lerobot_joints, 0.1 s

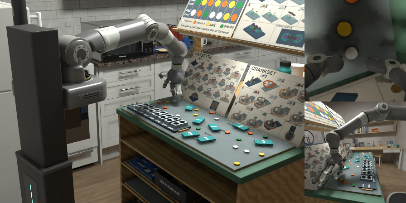R joints 1 77 27 47 -42 64 -59, 807 165 41, 7 12 -99, 50 86 14, 33, tips 0 -29 158, 30 124 157, 0 26 160, -30 124 157. Torso joints 916. Base. Camera -692 -1242 702, 65 69 -32, 73 -69 0
{"j1.pos": 0.5, "j2.pos": 77.1, "j3.pos": 27.2, "j4.pos": 47.0, "j5.pos": -41.8, "j6.pos": 64.4, "j7.pos": -58.8, "grip.pos": 21, "thumb_x.pos": 0.0, "thumb_y.pos": -29.4, "thumb_z.pos": 158.2, "index_x.pos": 30.3, "index_y.pos": 124.3, "index_z.pos": 156.9, "middle_x.pos": 0.0, "middle_y.pos": 26.5, "middle_z.pos": 160.2, "ring_x.pos": -30.3, "ring_y.pos": 124.3, "ring_z.pos": 156.9, "t1.pos": 916.4, "forward.pos": 0.0, "left.pos": 0.0, "turn_left.pos": 0.0}

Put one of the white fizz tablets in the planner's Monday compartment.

{"j1.pos": 0.4, "j2.pos": 78.6, "j3.pos": 27.0, "j4.pos": 46.1, "j5.pos": -41.7, "j6.pos": 63.6, "j7.pos": -58.9, "grip.pos": 15, "thumb_x.pos": 0.0, "thumb_y.pos": -24.4, "thumb_z.pos": 158.3, "index_x.pos": 30.3, "index_y.pos": 124.6, "index_z.pos": 156.6, "middle_x.pos": 0.0, "middle_y.pos": 21.3, "middle_z.pos": 160.2, "ring_x.pos": -30.3, "ring_y.pos": 124.6, "ring_z.pos": 156.6, "t1.pos": 916.4, "forward.pos": 0.0, "left.pos": 0.0, "turn_left.pos": 0.0}
